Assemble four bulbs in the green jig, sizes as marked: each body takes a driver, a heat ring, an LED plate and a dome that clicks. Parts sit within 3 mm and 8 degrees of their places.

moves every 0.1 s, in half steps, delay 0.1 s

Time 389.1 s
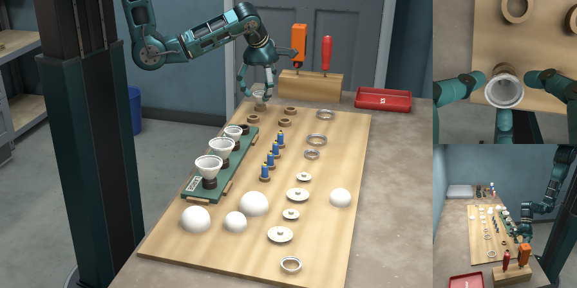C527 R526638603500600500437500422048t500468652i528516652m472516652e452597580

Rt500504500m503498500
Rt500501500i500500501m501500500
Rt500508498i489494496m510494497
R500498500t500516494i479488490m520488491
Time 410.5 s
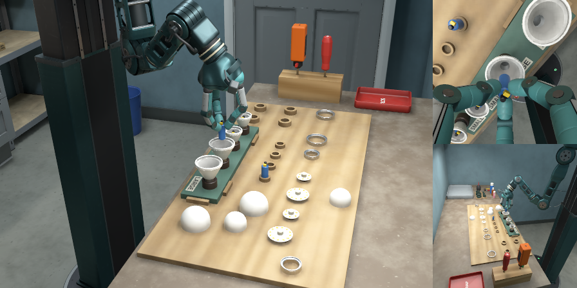C527 R497621517500600499403500523011t500486651i511507651m488507651e449596568

R499514501
R499530501
R499538501
R500536500
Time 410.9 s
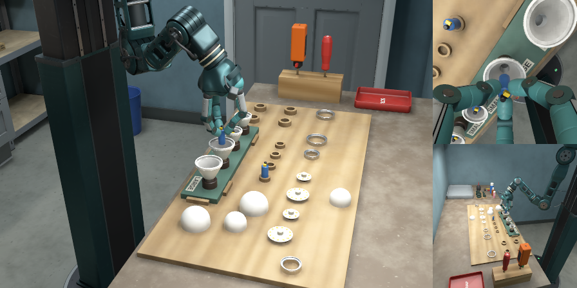C527 R497625517500600500403500524011t500486651i511507651m488507651e448597570

R500530500
R500522500t500507497i490494495m509494495
R500510500t500502499i497498498m503498498
Rt500499500i501500500m499500500
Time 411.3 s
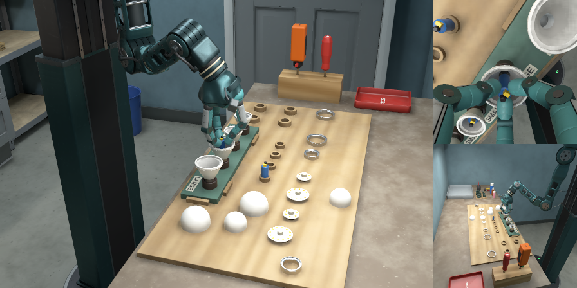C527 R497631517500600500403500523011t500486651i512507652m488507651e446597572

Rt500499500m499501500
Rt500498500i501501500m499501500
Rt500498500i502501500m498501500
Rt500496500i503502500m497502500
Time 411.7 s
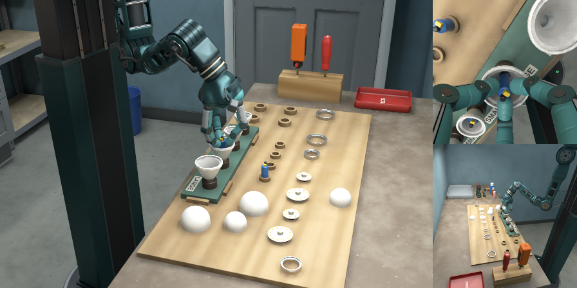C527 R497631517500600499403500523016t500483652i514508652m486508651e446597572

Rt500497500i504502500
Rt500497500m497502500
Ri503502501m498501501
Rt500498501m498501501
hold
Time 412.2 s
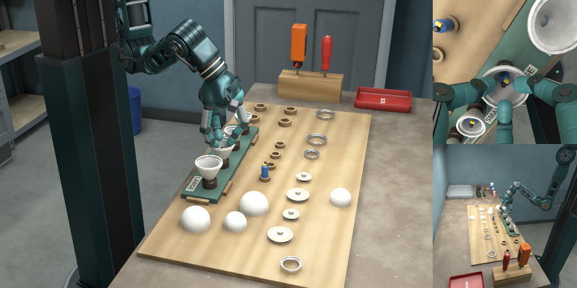C527 R497631517500600499403500523024t500480652i518510652m482510652e446597572

hold
R501488499
R506476497
R524476489500498500500t500499500
R546484480500494500500
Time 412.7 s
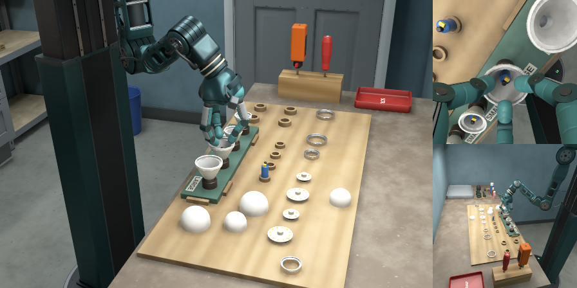C527 R498627516500600499403500523026t500479653i518511653m482511652e448597569

R567494469500492500500
R579502464500490500500
R577514467501490499500
R565524471501492499500
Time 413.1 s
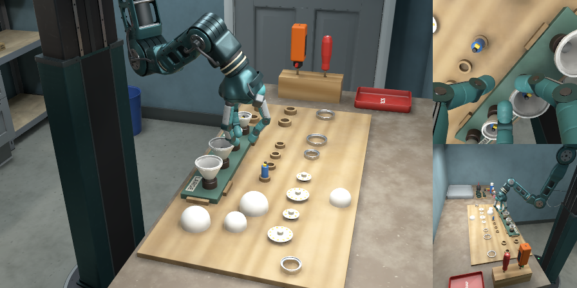C527 R511626511499600500402499518027t500478652i519511653m482511652e456595561

R543530480
R524530489499498499500
R508520497
hold
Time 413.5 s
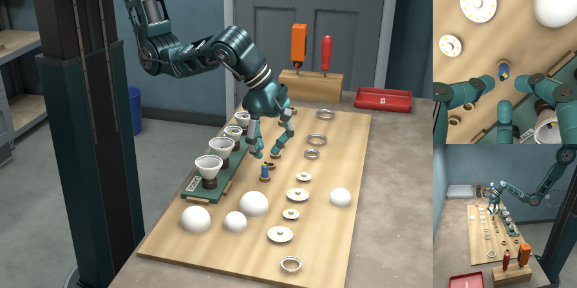C527 R521632506499600500401499514027t500478652i519511653m482511652e462592556

hold
hold
R499522499
R499540499
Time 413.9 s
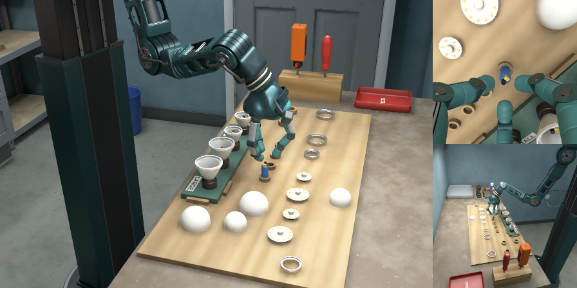C527 R522634506500600500401500514027t500478652i519511653m482511652e461592556

R500540500
R500528500t500503500i497498500m502499500
R500516500t500505500i495497500m504498500
R500506500t500505500
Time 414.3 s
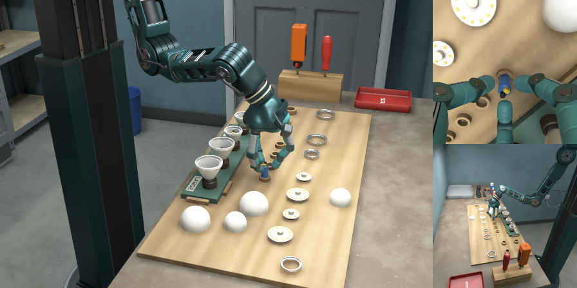C527 R521641506500600500401500514026t500479652i518511653m482511652e461593557

Rt500505500i496498500m504497500
R500500500t500503499i496497498m504498498
Rt500508496i489493494m511494494
Rt500502499i497499499m502499499
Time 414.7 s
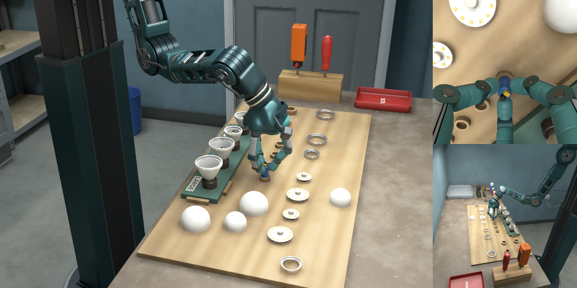C527 R521642506500600500401500514015t500485652i513508653m486508652e460593557

Rt500504498i494497497m505497498
R500498500t500508497i489494494m511494495
R500492500t500511495i485491491m514492492
R500470500i486492492
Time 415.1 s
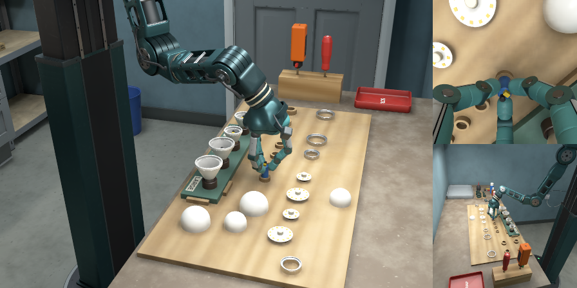C527 R521642506500600500401500514011t500486652i512507652m488507652e460593557

R496448499500502500500t500509496i487493493m512493493
R476430491500506500500i489493494m511493494
R453422483500512500500t500508496i489494494m510494494
R430430476500518500500t500507497m510494495
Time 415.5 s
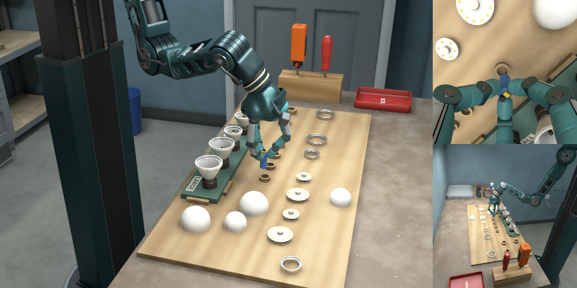C527 R519632505500600500401500516011t500486652i511507652m488507651e460592556

R411446470501524501500i490494495m509495495
R404466468501528501500i491495495
R408482470501528501500t500507497m509495496
R428500477500520503500t500506497m508495496
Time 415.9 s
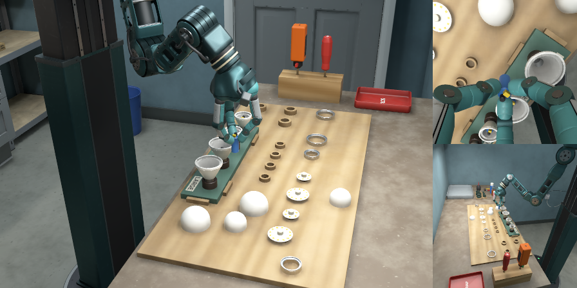C527 R502619499501600500405501532011t500486652i512507652m488507651e455593555

R451512482500514503500i492495496
R476512491m507495496
Ri493496496
hold
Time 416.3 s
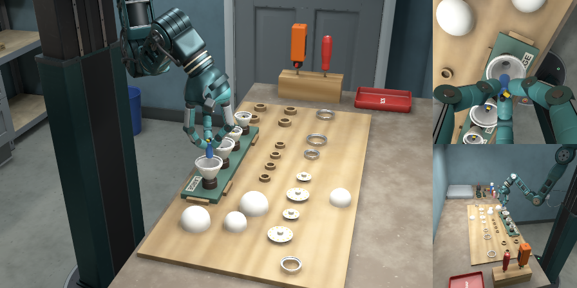C527 R490620495500600500410500543011t500486652i512507652m487507652e451594556

hold
R500516500500502500500
R499530501
R499538501
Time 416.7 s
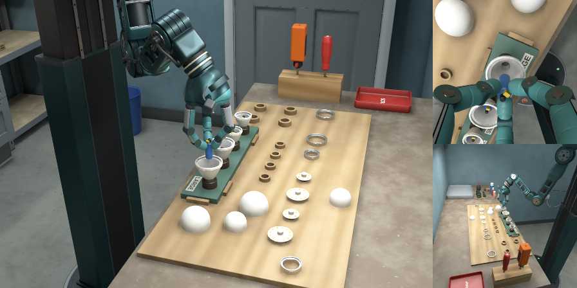C527 R490622495500600500410500543011t500486652i512507652m487507652e451594557

R500538500
R500530500
R500520500t500504498i494496497m506496497
R500510500t500501499i498499499m502499499
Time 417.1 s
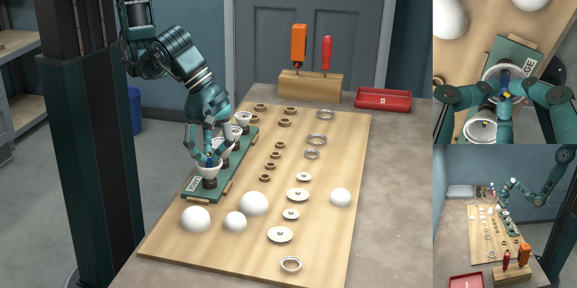C527 R490629495500600500410500544011t500486652i512507652m487507652e450595560

Rt500499500i501500500m499500500
Rt500499500i501501500m499501500
Rt500498500i502501500m498501500
Rt500498500i502501500m498501500
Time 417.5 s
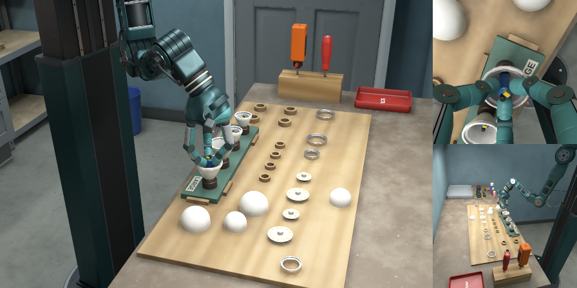C527 R490631495500600500410500544015t500485652i513508652m486508652e450595560

Rt500495500i505503500m496502500
hold
hold
Rt500498500m498501500
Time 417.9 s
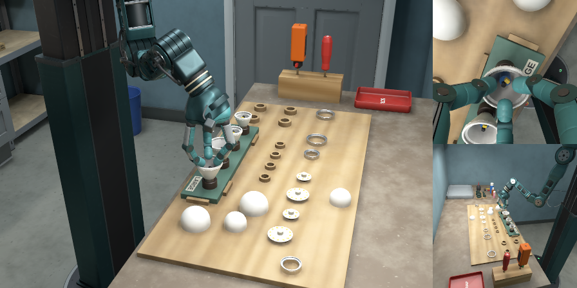C527 R490631495500600500410500544023t500480652i517510652m483510652e450595560

hold
hold
Rt500499501
hold
hold
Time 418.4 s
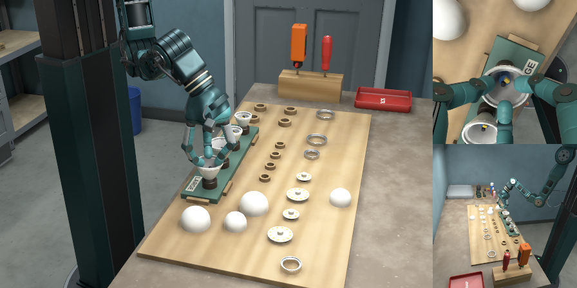C527 R490630495500600500410500544026t500479652i518510652m482511652e450595560

R501476496500502500500
R507450487500504500500t500496501i504502501m497502501
R521442460500510500500t500491500i508505501m492504501
R537448433500514500500t500490499i509505500m491505500
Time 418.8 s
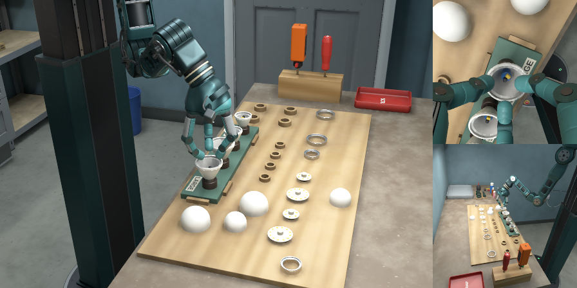C527 R492622491500600500412500547033t500475653i521512653m479512653e453593554

R546460415500516500500t500493499m493504500
R550472407500516500500
R547484413500514500500
R544492420499514499500
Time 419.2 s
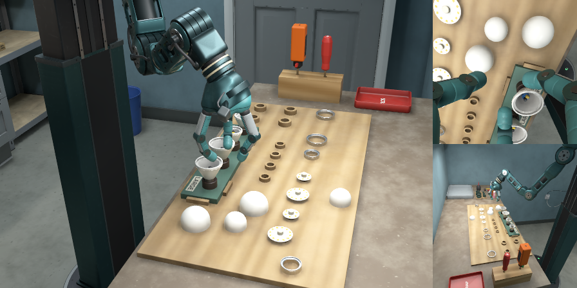C527 R501616475500600500417499556047t500468652i527516652m472516652e460587541

R533502438499512499500
R522506458497508500500
R512506478
hold
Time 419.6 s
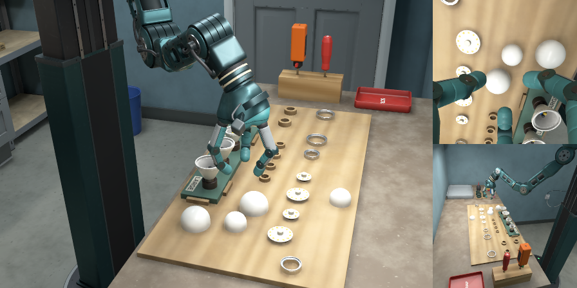C527 R508616463499600500421499562048t500468652i528516652m472516652e466579530

hold
hold
B500500499
R503502500 B500500498
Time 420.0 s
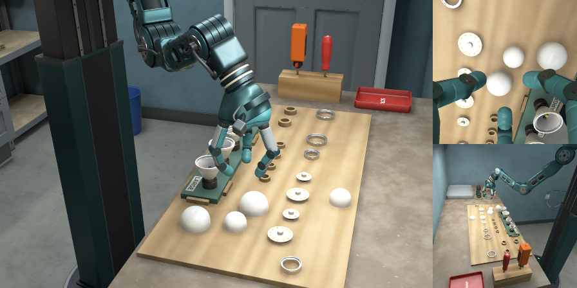C527 R508616463500600499421500562048t500468652i528516652m472516652e466579530

R504502501 B499500497
R506500503 B499500495
R507498504500498500500 B499500493
R510498504 B499500491
